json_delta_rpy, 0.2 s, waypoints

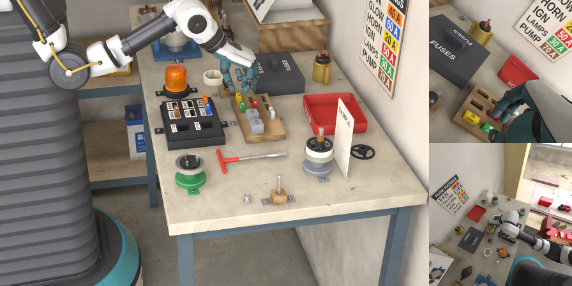R 534 -296 85, 2 0 -100, 100 -5 2, 16, tips 15 32 125, 24 62 126, 6 63 125, -10 41 64, -22 40 58. Base. Camera 144 -1679 895, 19 80 -56, 97 -24 -1

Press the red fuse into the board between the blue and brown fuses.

{"arm": {"position": {"x": 30.9, "y": -8.4, "z": -6.1}, "rotation": {"roll": -0.4, "pitch": 1.1, "yaw": 0.0}, "thumb": {"thumb_x": 0.0, "thumb_y": 0.1, "thumb_z": 0.0}, "index": {"index_x": -0.4, "index_y": 0.1, "index_z": 0.4}, "middle": {"middle_x": 0.2, "middle_y": 0.2, "middle_z": 0.4}, "ring": {"ring_x": 0.0, "ring_y": -1.1, "ring_z": 0.6}, "little": {"little_x": 1.0, "little_y": 0.1, "little_z": 0.8}}, "base": {"forward": 0.0, "left": 0.1, "turn_left": 0.0}}
